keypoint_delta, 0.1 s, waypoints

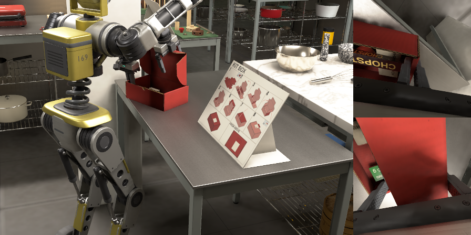R -10 592 2026, 26 92 28, 63 -38 68, 110. L -200 718 2089, 15 97 17, -74 0 67, 9. Base. Camera 1583, 1 39 92, 100 -2 0

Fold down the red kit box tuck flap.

R504559504538498541516460519 L500505501506500492492500504 B500500500
